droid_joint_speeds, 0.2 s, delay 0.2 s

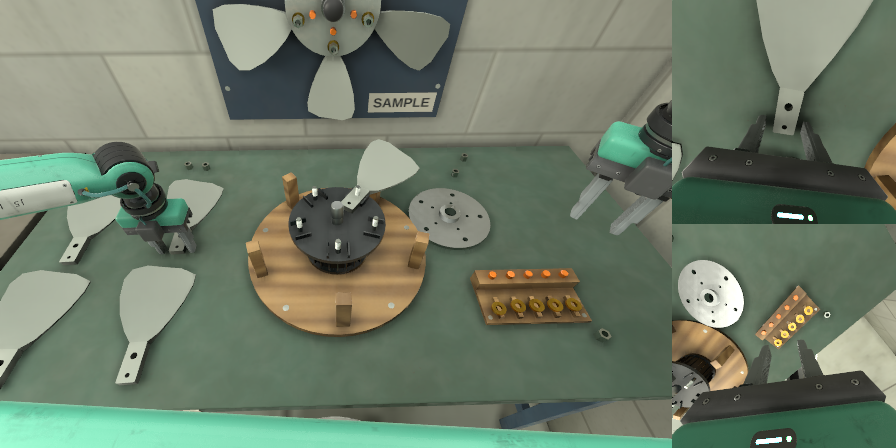R joints 110 74 -93 125 -76 100 85, 434 -352 207, 0 1 -100, -54 -84 0, 40. L joints 95 67 -111 115 -96 74 -125, 495 360 2, 0 0 -100, 12 -99 0, 52. Torso joints 607. Base. Head 3 50. Camera 131 4 532, 64 3 -77, 5 -100 0

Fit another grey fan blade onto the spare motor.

[0.00, 0.00, 0.00, 0.00, 0.00, 0.00, 0.00, 0.64, 0.00, 0.00, 0.00, 0.00, 0.00, 0.00, 0.00, 1.00, 0.000, 0.000, 0.000, 0.00, 0.00, 0.00]
